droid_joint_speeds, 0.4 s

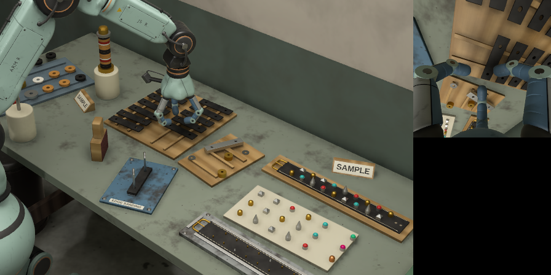R joints 26 21 95 6 55 -18, 438 -218 67, -1 1 -100, 98 -20 -2, 41, tips 0 -29 133, 24 15 132, -24 14 133. Torso joints 147. Base. Camera -756 -1236 1133, 65 49 -58, 62 -78 2

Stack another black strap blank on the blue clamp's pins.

[-0.11, 0.19, -0.16, -0.04, -0.06, -0.31, 0.71, 0.000, 0.000, 0.000, 0.000, 0.000, 0.000, 0.000, 0.000, 0.000, 0.000, 0.000, 0.000, 0.000]
